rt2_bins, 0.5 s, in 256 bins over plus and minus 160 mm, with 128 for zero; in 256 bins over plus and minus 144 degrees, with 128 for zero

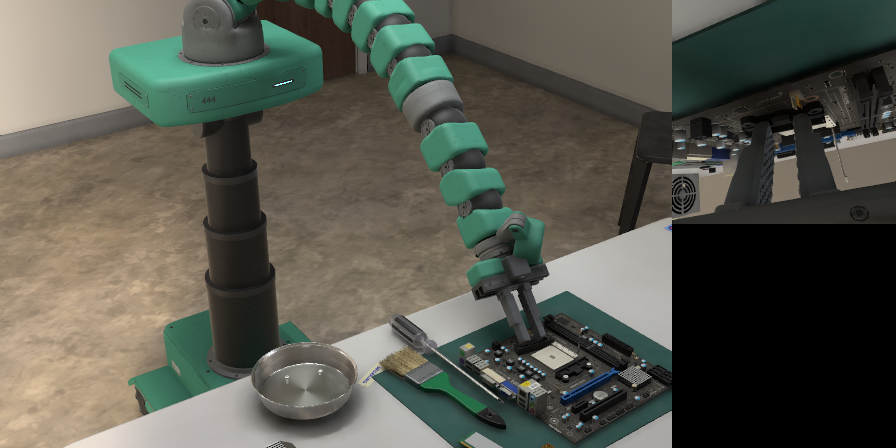R 879 82 28, 74 -11 -67, 15 99 0, 16. Camera 1759 -755 846, -77 44 -46, 52 85 -4

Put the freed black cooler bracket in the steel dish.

0 128 128 127 128 128 128 223
